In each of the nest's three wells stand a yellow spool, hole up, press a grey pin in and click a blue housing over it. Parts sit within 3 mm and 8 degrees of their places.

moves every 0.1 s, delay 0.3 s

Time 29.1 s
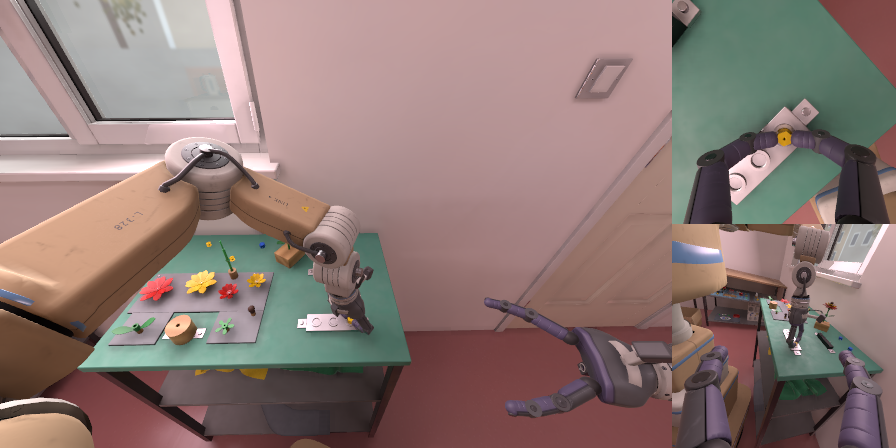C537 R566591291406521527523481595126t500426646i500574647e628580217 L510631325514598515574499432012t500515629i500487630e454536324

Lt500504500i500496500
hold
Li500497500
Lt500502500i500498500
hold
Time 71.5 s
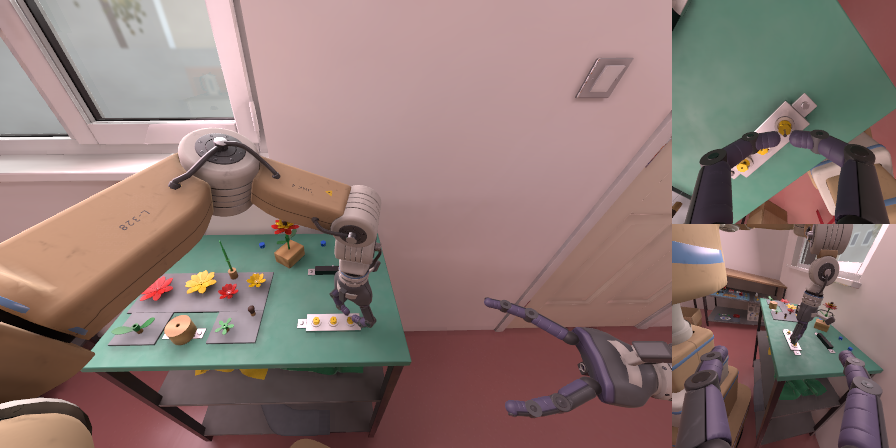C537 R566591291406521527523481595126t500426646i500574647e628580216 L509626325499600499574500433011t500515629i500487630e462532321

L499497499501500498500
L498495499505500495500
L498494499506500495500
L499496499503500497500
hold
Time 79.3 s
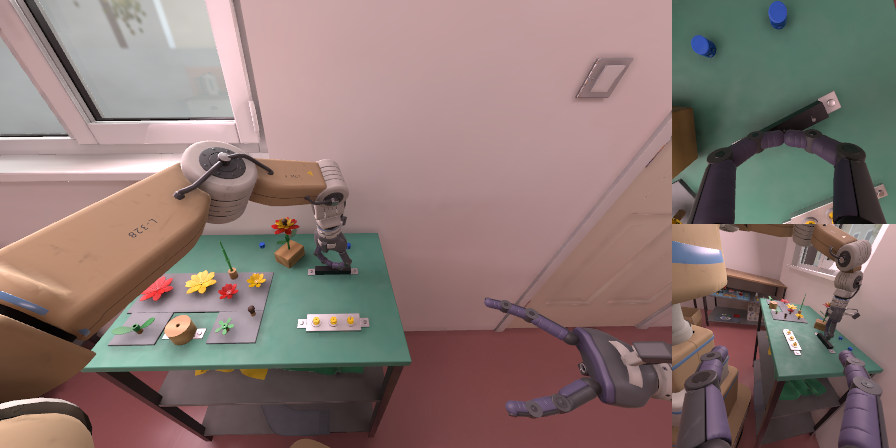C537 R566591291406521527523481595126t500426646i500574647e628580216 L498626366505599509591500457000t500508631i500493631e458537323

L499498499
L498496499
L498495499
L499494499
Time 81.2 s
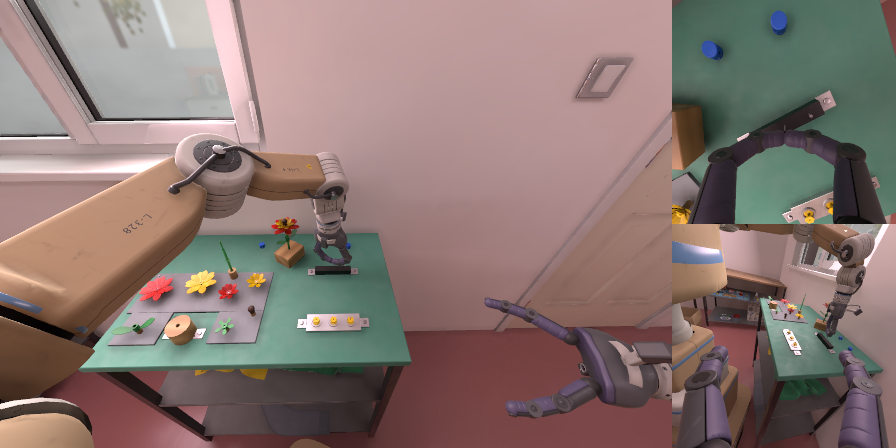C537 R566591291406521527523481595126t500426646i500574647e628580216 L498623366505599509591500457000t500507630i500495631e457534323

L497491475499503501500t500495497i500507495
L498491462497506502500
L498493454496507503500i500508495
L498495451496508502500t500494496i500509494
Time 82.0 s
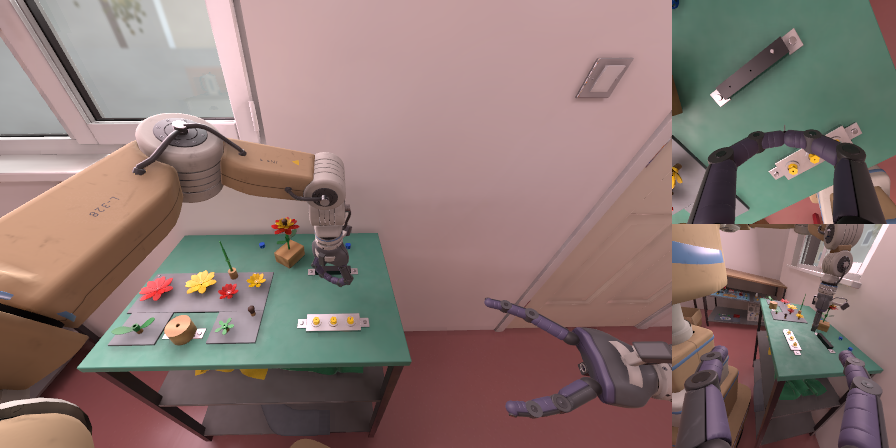C537 R566591291406521527523481595126t500426646i500574647e628580216 L498618343502600505585501447000t500507630i500494631e449528324

L499507473
L499510483
L500510492
L500508498
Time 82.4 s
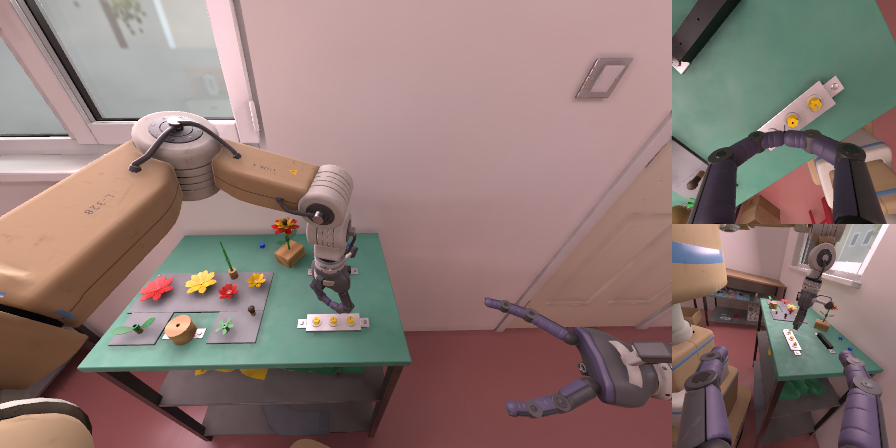C537 R566591291406521527523481595126t500426646i500574647e628580216 L498619326499600500579501439000t500507630i500495631e449527324

hold
hold
hold
hold
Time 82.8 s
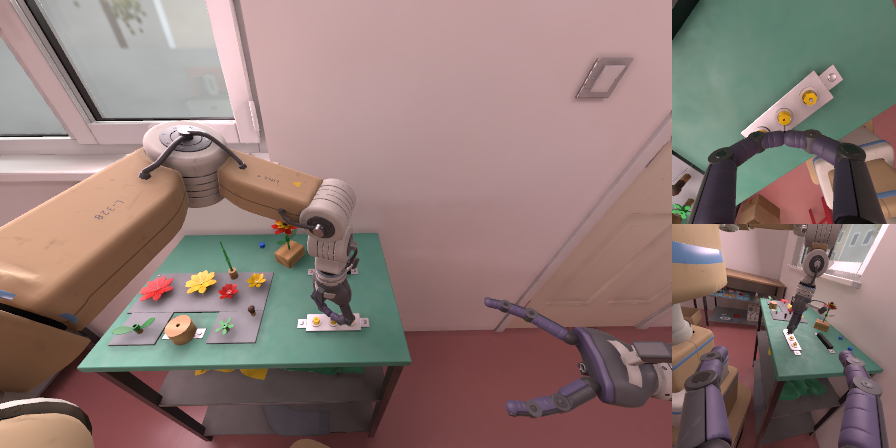C537 R566591291406521527523481595126t500426646i500574647e628580216 L498623323498600500579501439000t500507630i500495631e450530324

hold
L499499500
hold
hold
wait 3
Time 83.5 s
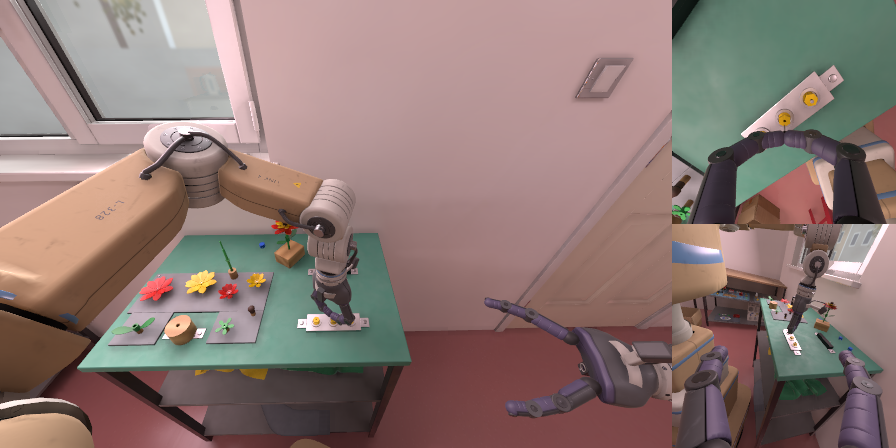C537 R566591291406521527523481595126t500426646i500574647e628580216 L498623323499600500579501439000t500507630i500495631e450530324

hold
L500499501
L501500502
L500501501
L499501500
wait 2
L499499499
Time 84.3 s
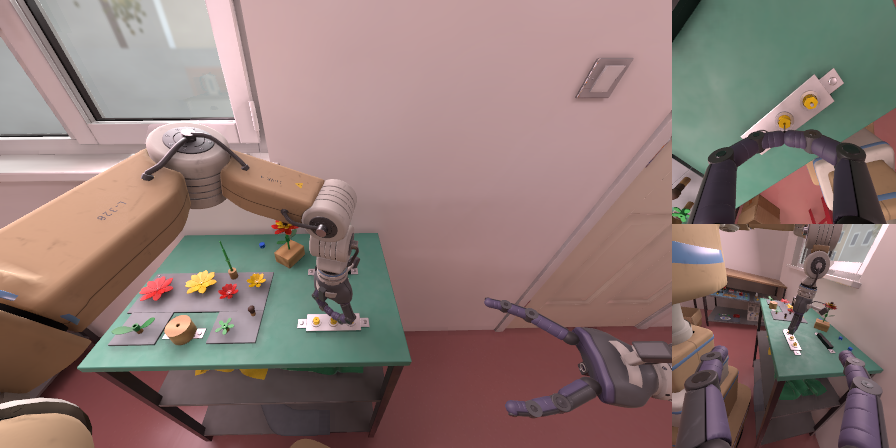C537 R566591291406521527523481595126t500426646i500574647e628580216 L498624324499600499579501439000t500507630i500495631e451531324

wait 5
L499500499
L498501499
L498501500
L499500500
hold
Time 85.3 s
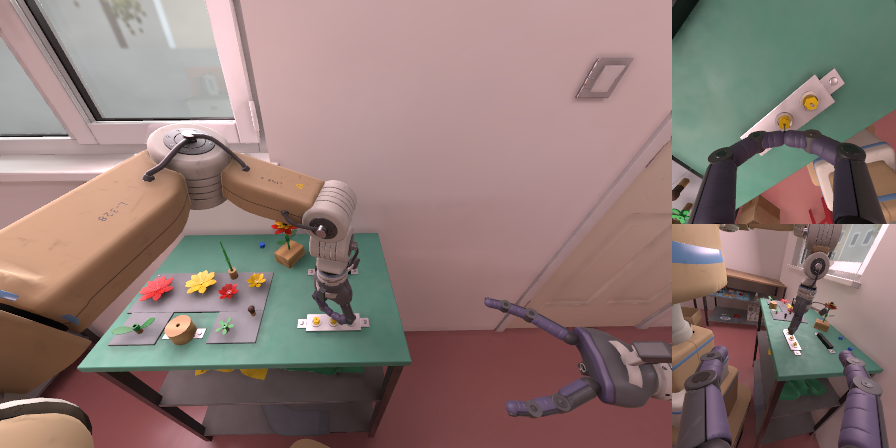C537 R566591291406521527523481595126t500426646i500574647e628580216 L499624324499600499579501439000t500507630i500495631e451531324

L499499499
hold
hold
hold
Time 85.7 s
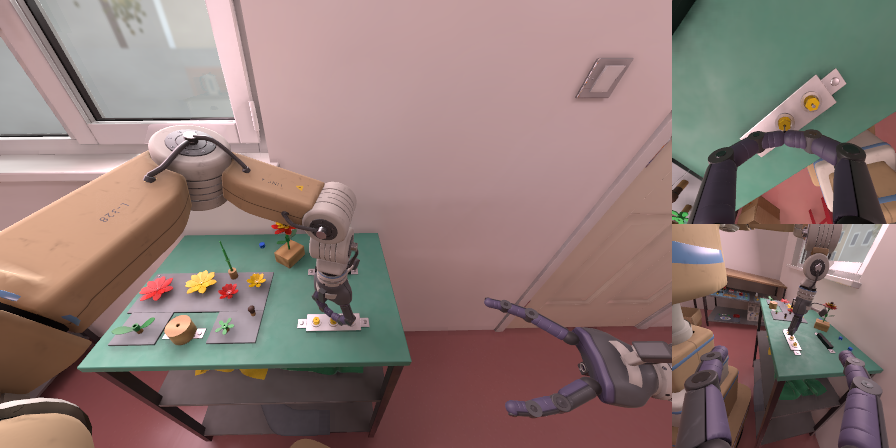C537 R566591291406521527523481595126t500426646i500574647e628580216 L498625324499600499579501439000t500507630i500495631e451532324

L499500499
hold
hold
hold
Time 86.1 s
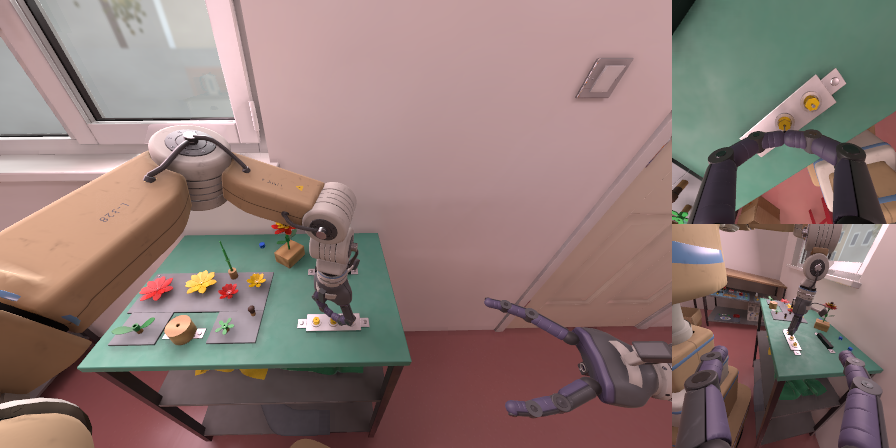C537 R566591291406521527523481595126t500426646i500574647e628580216 L498625324499600500579501439000t500507630i500495631e451532324

L498499500
hold
hold
hold
L499500499
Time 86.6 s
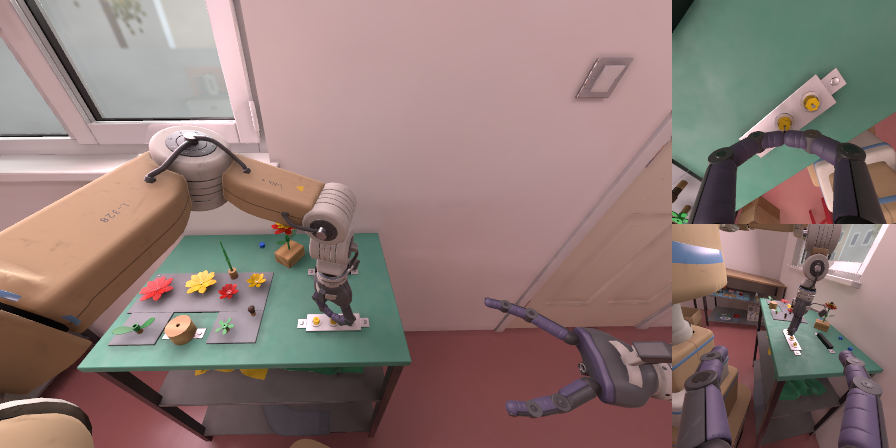C537 R566591291406521527523481595126t500426646i500574647e628580216 L498625324499600500579501439000t500507630i500495631e451532324

hold
L499499498
L499499498
L500500499
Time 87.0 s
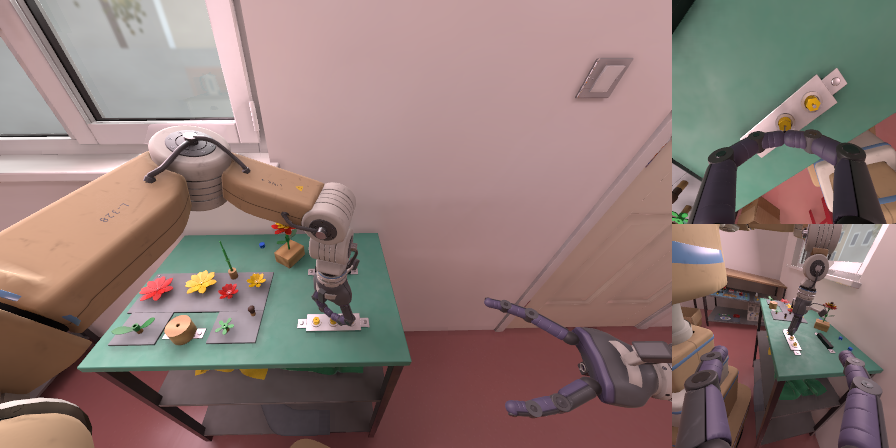C537 R566591291406521527523481595126t500426646i500574647e628580216 L498625324499600500579501439000t500507630i500494631e451532324

L500500500
hold
L499499501
L499500500
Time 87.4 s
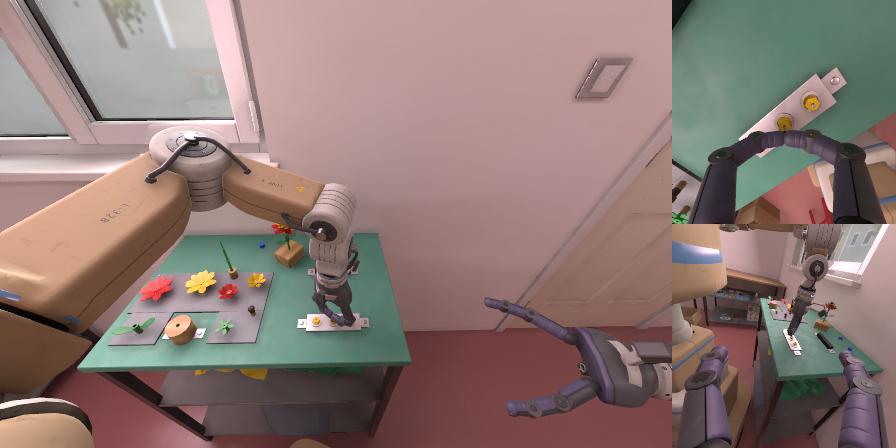C537 R566591291406521527523481595126t500426646i500574647e628580216 L499625324499600500579501439000t500507630i500494631e451532324

L498500499
hold
hold
hold
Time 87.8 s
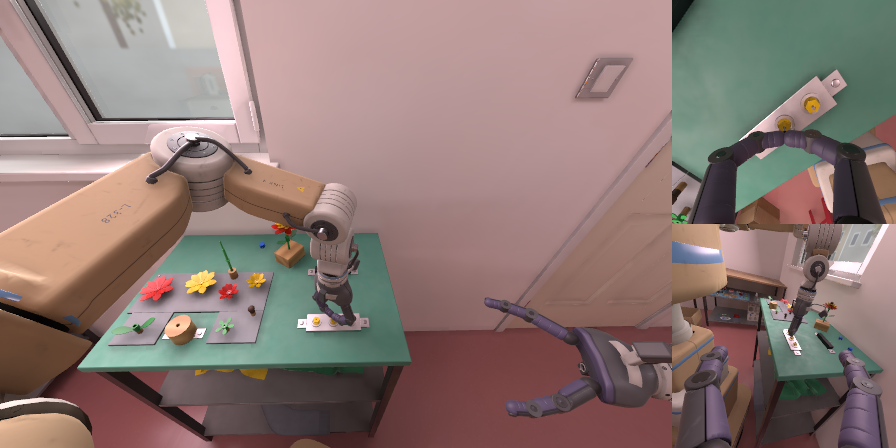C537 R566591291406521527523481595126t500426646i500574647e628580216 L499626324499600499579501439000t500507630i500494631e451532324

Lt500497498i500506497
Lt500499500i500501500
Lt500502500i500498500
Lt500505500i500495500
Lt500509500i500490500
Lt500506500i500492500
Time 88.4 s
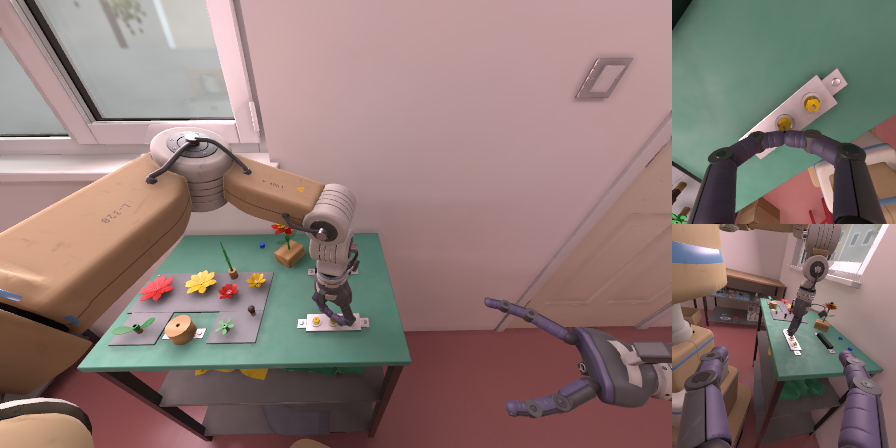C537 R566591291406521527523481595126t500426646i500574647e628580216 L498626324499600500579501439000t500507630i500495631e451532324

hold
hold
hold
hold
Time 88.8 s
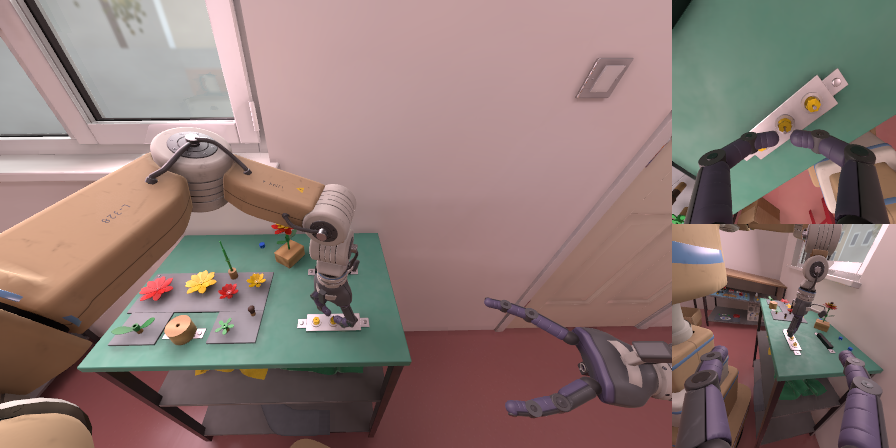C537 R566591291406521527523481595126t500426646i500574647e628580216 L498626324499600500579501439012t500515630i500486631e451532324

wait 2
L499497500502500499500
L500495500505499495500
L501494500505499494500
hold
L499498500
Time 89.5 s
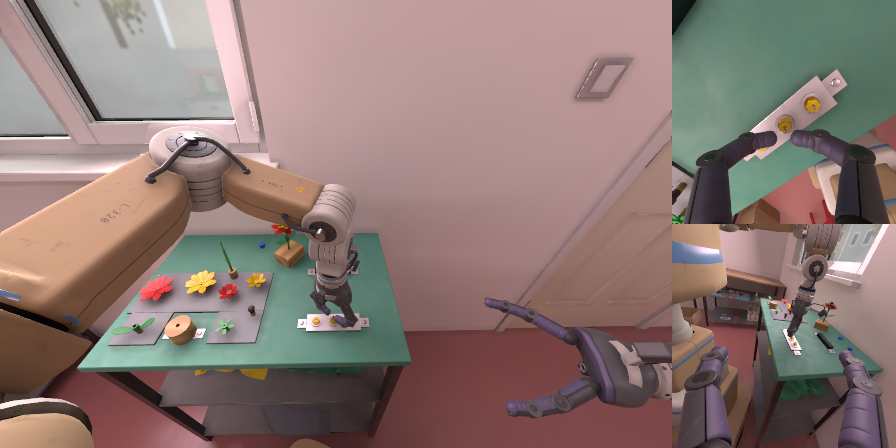C537 R566591291406521527523481595126t500426646i500574647e628580216 L499625324500600502579501439013t500515630i500485631e451532324

hold
hold
hold
hold
hold
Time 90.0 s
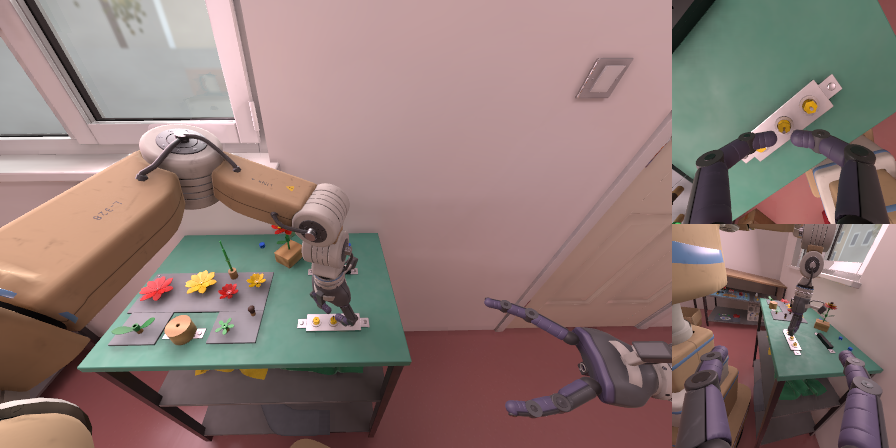C537 R566591291406521527523481595126t500426646i500574647e628580216 L499624325504600505580500439013t500515630i500485631e448531325

Lt500494500i500505500
L499499500
L499500500i500505500
Lt500496500i500506500
Lt500497500i500505500
Lt500497500i500506500
Lt500500499i500502499
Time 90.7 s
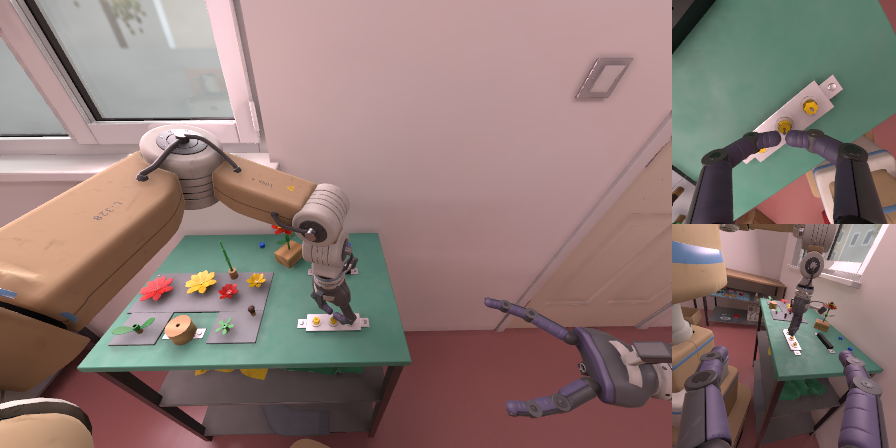C537 R566591291406521527523481595126t500426646i500574647e628580216 L499625325504600505580500439003t500509630i500490631e448532325

Lt500496497i500507495
Lt500498498i500504497
L499500499
L499502499
L499502499
L498502499
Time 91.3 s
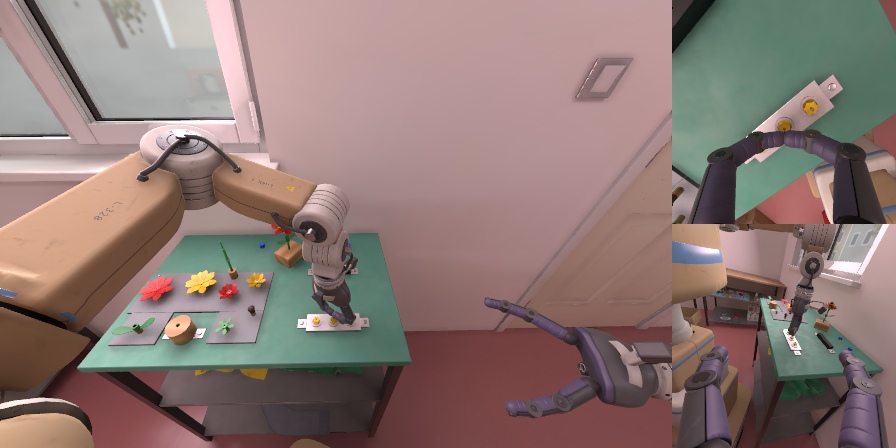C537 R566591291406521527523481595126t500426646i500574647e628580216 L499625325504600505580500439000t500507630i500494630e448532325

L498503499t500497498i500506497
L498503499t500493497i500511494
L499503499t500491495i500515491
L499504499
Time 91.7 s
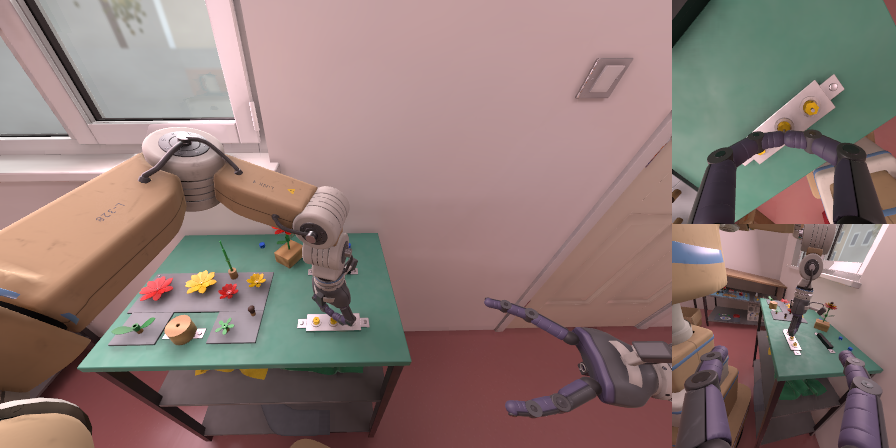C537 R566591291406521527523481595126t500426646i500574647e628580216 L499626325504600505580500439000t500507629i500494630e448532325

L498504499
L498503499
hold
hold
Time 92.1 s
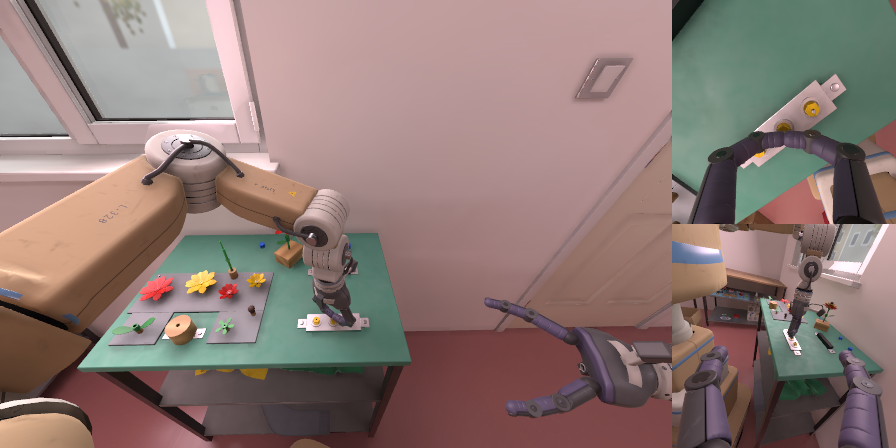C537 R566591291406521527523481595126t500426646i500574647e628580216 L499627325504600505580500439000t500506629i500495630e449533325

L498497499
L498492499
L499487499
L499485499t500491494
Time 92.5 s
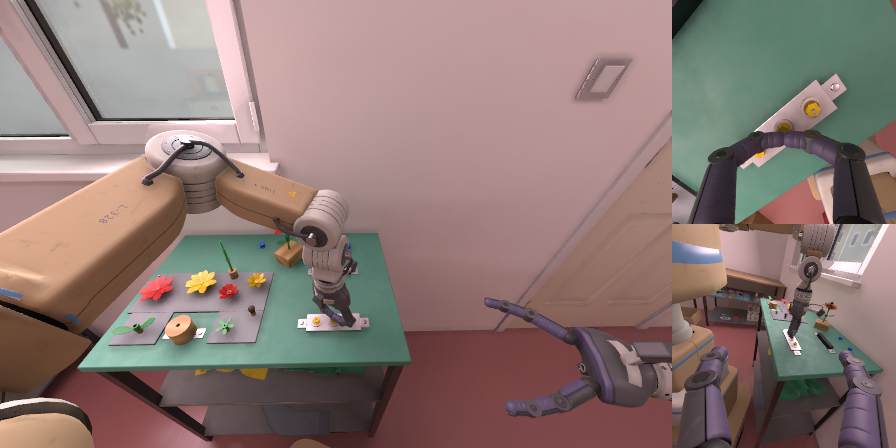C537 R566591291406521527523481595126t500426646i500574647e628580217 L499627325504600505580500439000t500506629i500495630e449533325

L499488499
L499492499
L499495500
hold
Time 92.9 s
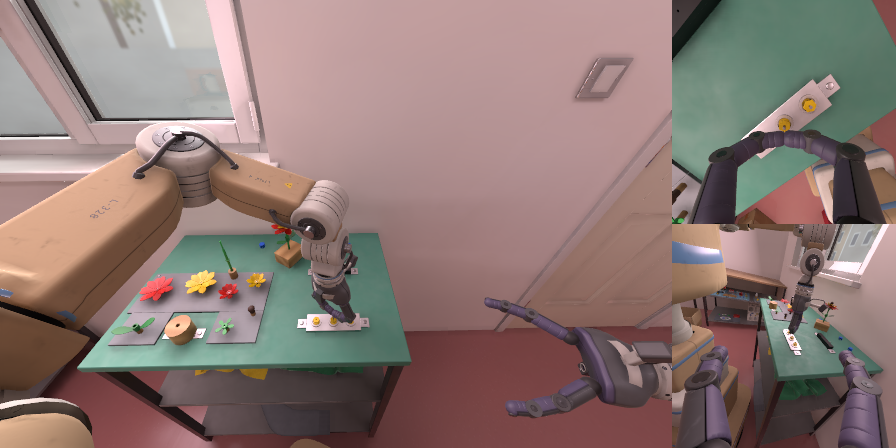C537 R566591291406521527523481595126t500426646i500574647e628580216 L499622325504600505580500439000t500507629i500495630e448531325

Lt500494496i500509494
Lt500499499i500503498
Lt500500499i500502498 B500500499
Li500501498 B498500489
B495500472
L499498498501500500500 B493499459
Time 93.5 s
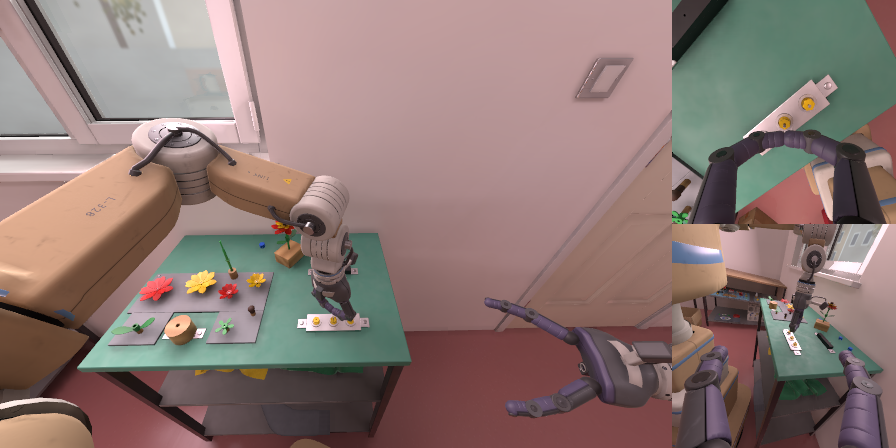C537 R566591291406521527523481595126t500426646i500574647e628580216 L499621325504600505580500439000t500507629i500495630e447529325

Li500502499 B493499457
B494500467
B497500483
hold
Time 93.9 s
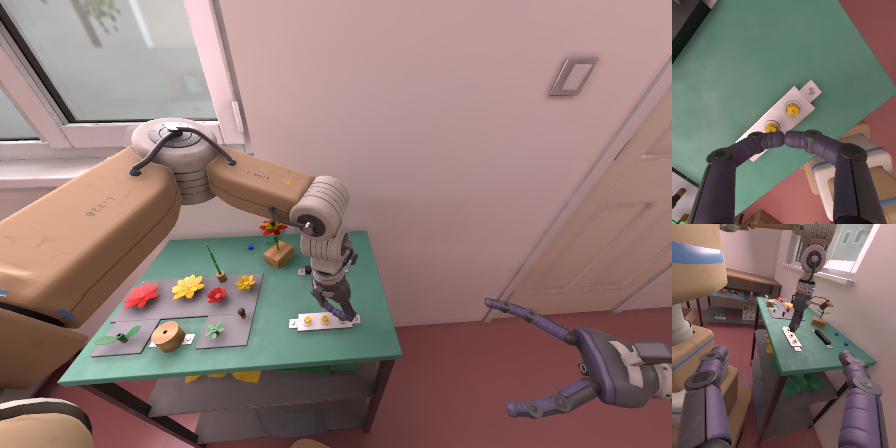C537 R566591291406522527523481595126t500426646i500574647e628580216 L499621325504600505580500439000t500508629i500494630e448529324

hold
L499499499
hold
hold
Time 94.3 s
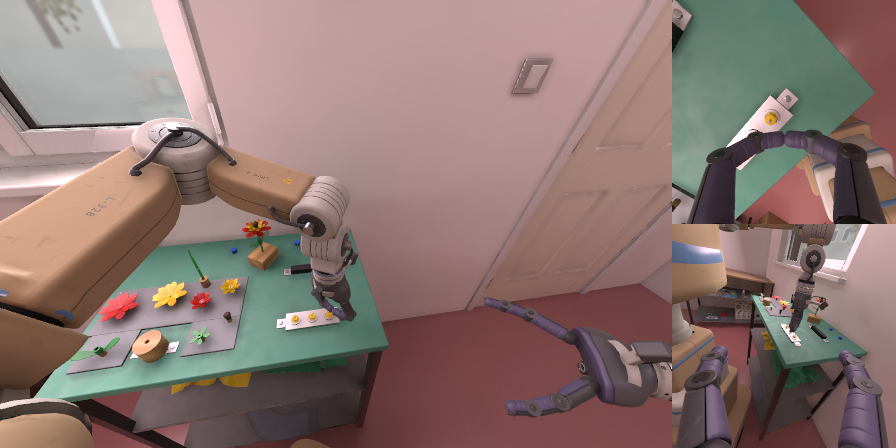C537 R566591291406521528524481595126t500426646i500574647e628580217 L499621325504600506580500439000t500508629i500494630e448529325

hold
L498493503
L496488508t500502500i500499500
L493488522500496500500t500506501i500494501
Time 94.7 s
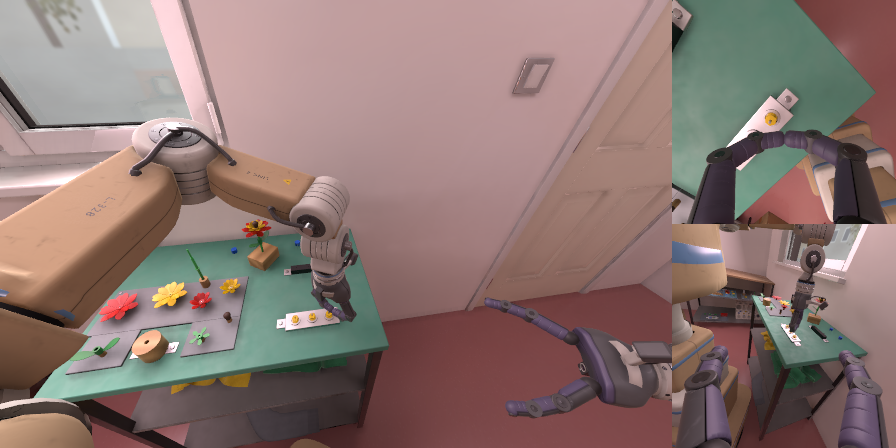C537 R566591291406521527523481595126t500426646i500574647e628580216 L499621325504600506580500439000t500508629i500494630e448529325

L489491535500492500500t500508501i500490501
L486495544501490499500
L486499548501490499500i500495500
L486501550501490500500
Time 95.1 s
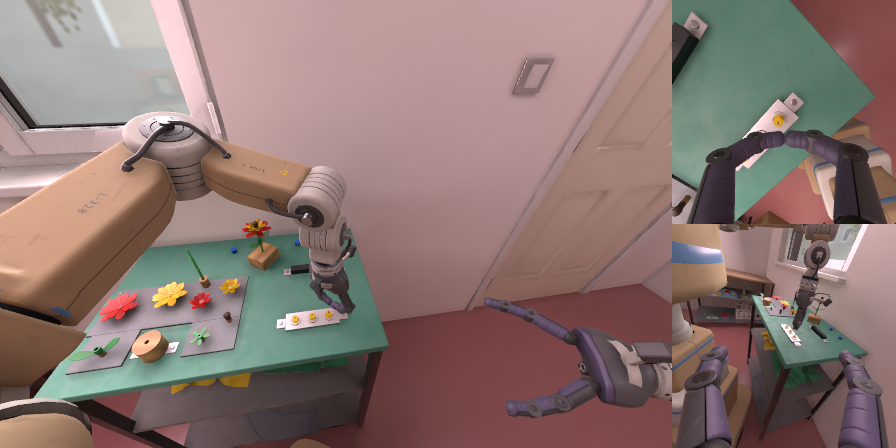C537 R566591291406521527523481595126t500426646i500574647e628580216 L498618330504600506581500441000t500510629i500493630e446527325

L487501548501490500500
L488502542501490500500t500499500i500501500
L490505535502492499500t500499500
L493508527502495499500
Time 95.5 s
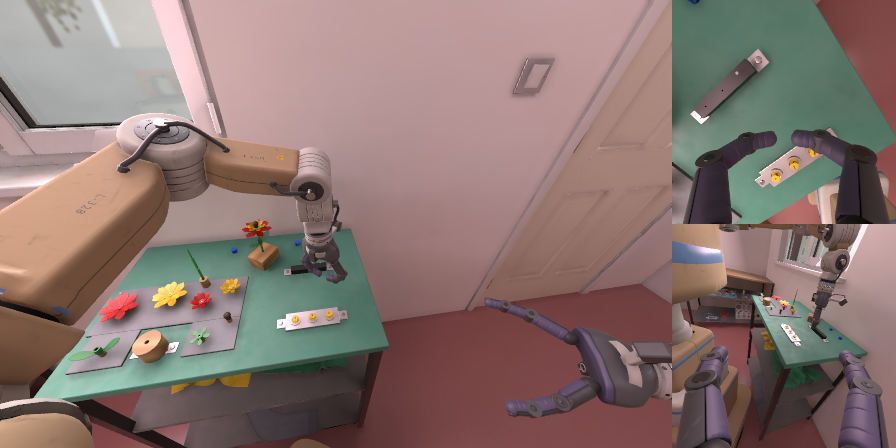C537 R566591291406521528524481595126t500426646i500574647e628580216 L492617350503600506589500454014t500516630i500485631e444528325

L496511518
L498510509
L499507503
L499504500
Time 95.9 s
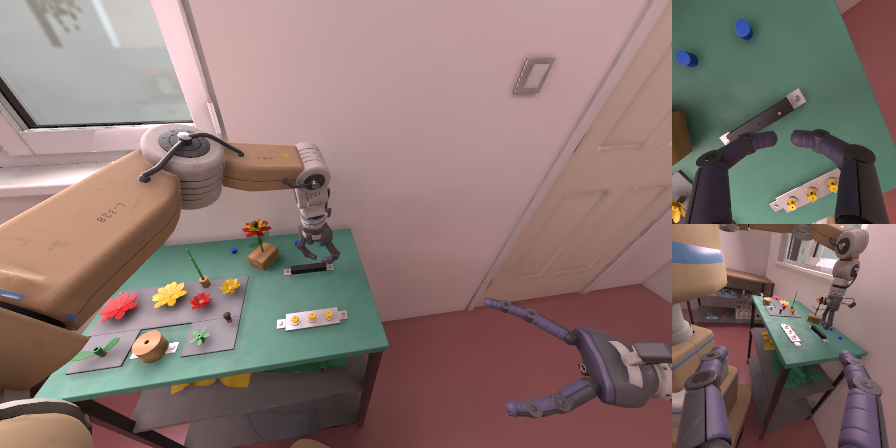C537 R566591291406521528524481595126t500426646i500574647e628580216 L488620366503600507594499465013t500515630i500486631e448532325

hold
L499499498500500500500
hold
hold
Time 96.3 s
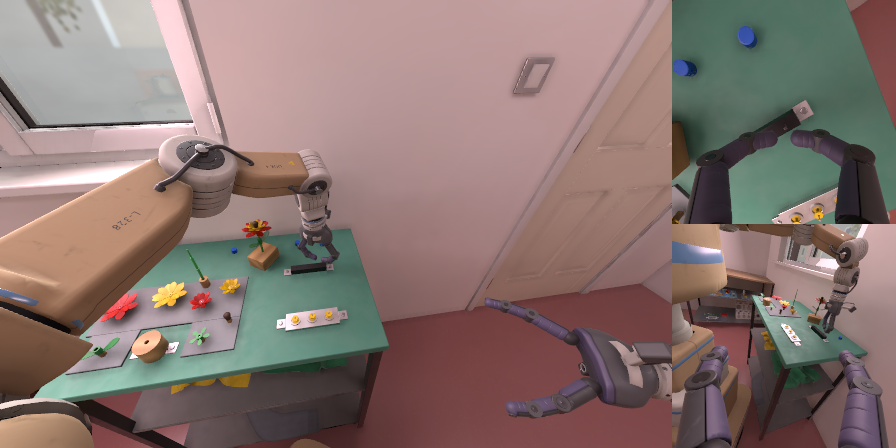C537 R566591291406521527523481595126t500426646i500574647e628580216 L488623369503600508594500465013t500515630i500486631e451535325

hold
hold
hold
L499499498
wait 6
L499500500
L500502501
L500504500
L499504498
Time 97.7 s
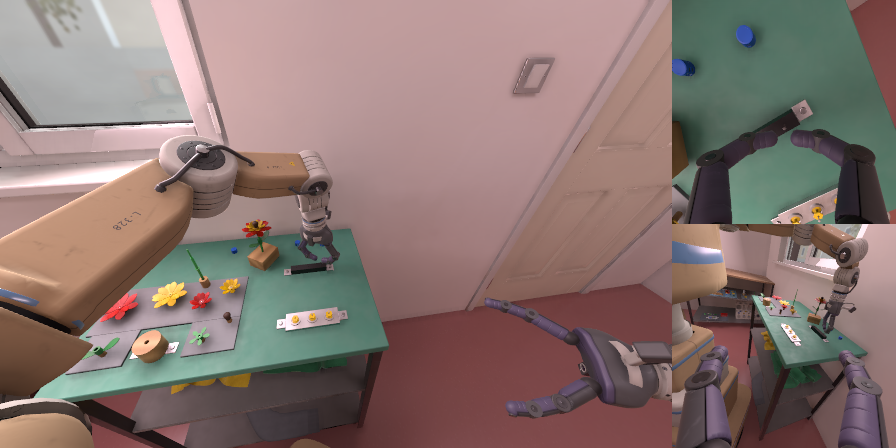C537 R566591291406521527523481595126t500426646i500574647e628580216 L488624369503600508594500465013t500515630i500486631e451535325

L498503498
L498502499
L498501499
hold
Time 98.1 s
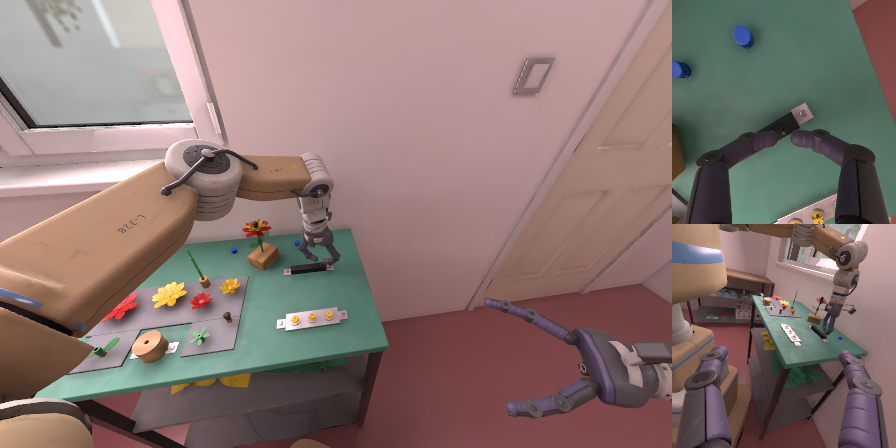C537 R566591291406521527523481595126t500426646i500574647e628580216 L489625369503600508594500465013t500515630i500486631e452537325

hold
hold
hold
hold
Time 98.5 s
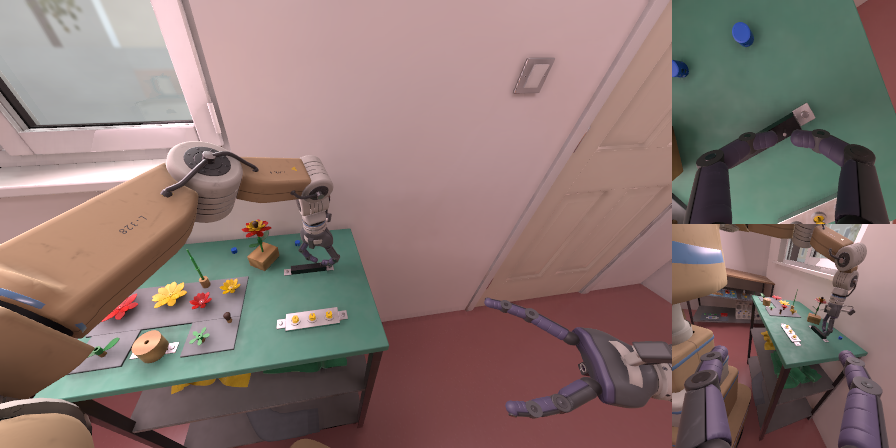C537 R566591291406521527523481595126t500426646i500574647e628580216 L488626369503600508594500465013t500515630i500486631e452537325

hold
Lt500495500i500505500
hold
Li500505500
Lt500496500i500505500
Li500505500
Lt500496500i500505500
Lt500496500
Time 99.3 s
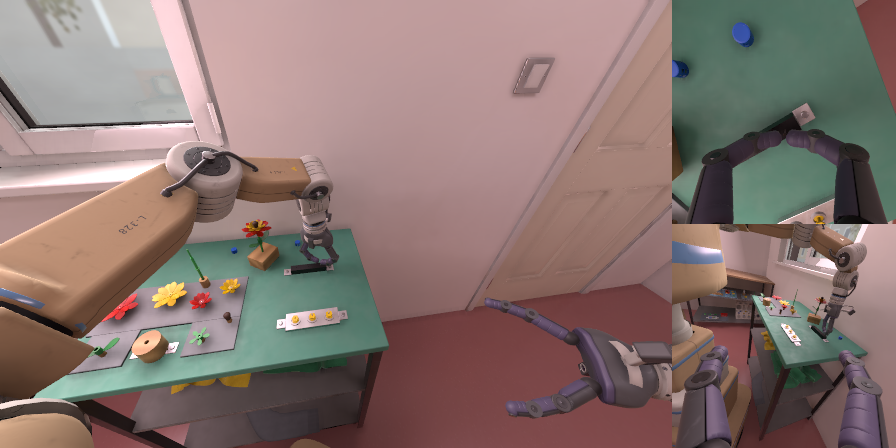C537 R566591291406521527523481595126t500426646i500574647e628580216 L488626369503600508594500465003t500510630i500490631e452537325

Lt500498499i500504498
Lt500498497i500506496
hold
Lt500496497i500507496
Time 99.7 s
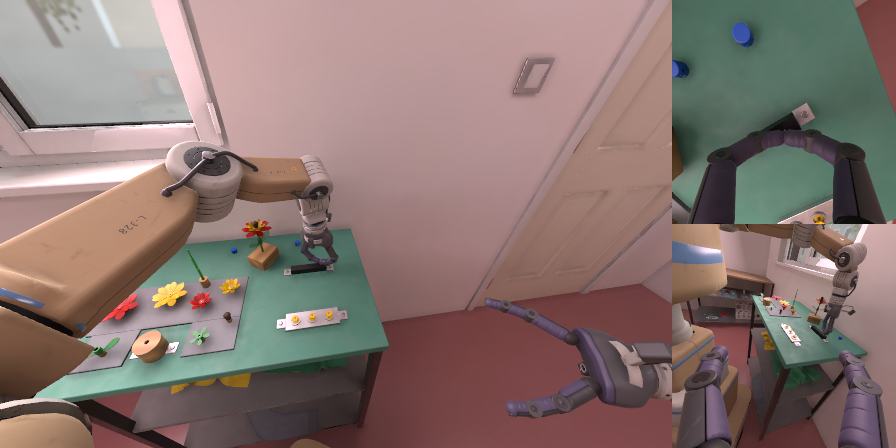C537 R566591291406521527523481595126t500426646i500574647e628580216 L488626369503600508594500465000t500507631i500493632e452537325

Lt500496498i500506497
L499497499
L499495499
L499493499
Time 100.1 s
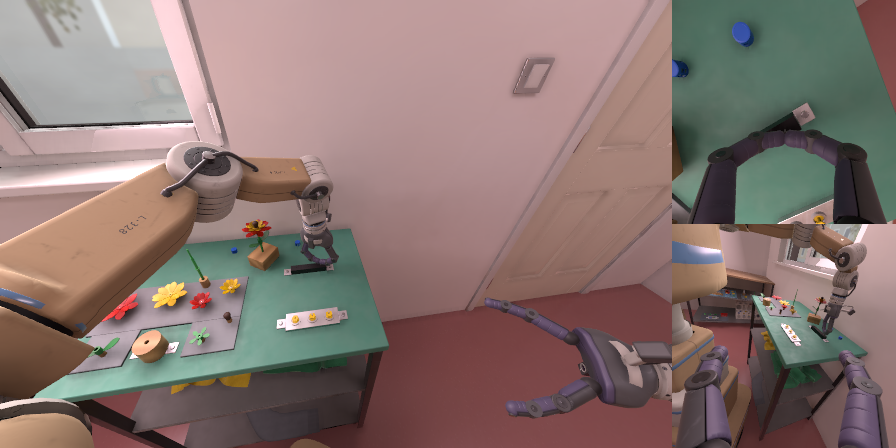C537 R566591291406521527523481595126t500426646i500574647e628580216 L488626369503600508594500465000t500508630i500494631e452537325

L499492498
L499492498
L498493498
hold
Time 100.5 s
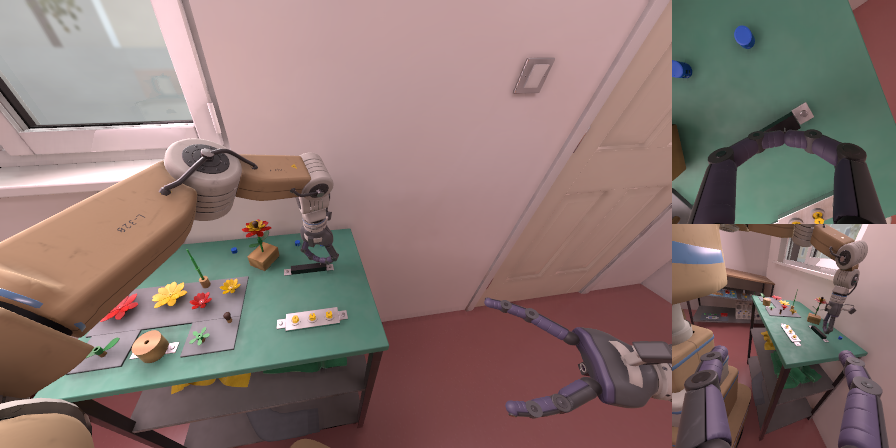C537 R566591291406521527523481595126t500426646i500574647e628580216 L489624369503600508594500465000t500508630i500495631e452536325

hold
L499499499i500505497
hold
hold
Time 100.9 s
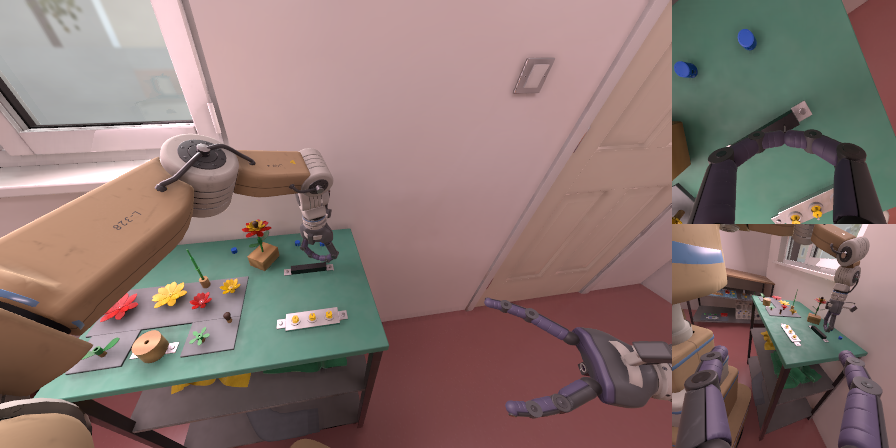C537 R566591291406521527523481595126t500426646i500574647e628580216 L488623369503600508594500465000t500508630i500495631e451535325

Lt500497498
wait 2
L497494494
L495490486500500501500
L490490472499501502500
L486492460497502502500
